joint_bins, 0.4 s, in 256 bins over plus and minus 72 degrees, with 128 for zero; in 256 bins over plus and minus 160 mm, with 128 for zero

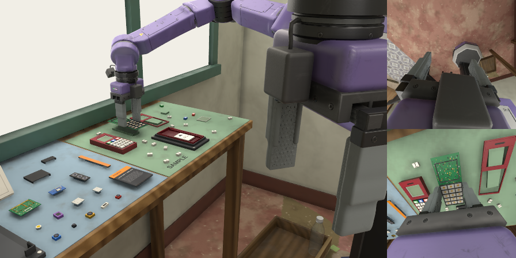R joints 123 62 35 84 86 79 41, 522 -460 44, 0 0 -100, -79 -62 0, 51. L joints 161 -14 -30 101 47 -83 -10, 463 362 275, 0 0 -100, 0 -100 0, 94. Torso joints 691. Base. Camera 640 590 432, -27 -89 -37, -96 29 1

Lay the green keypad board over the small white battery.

151 148 116 167 104 137 148 122 128 128 128 128 128 128 128 255 128 128 128 128
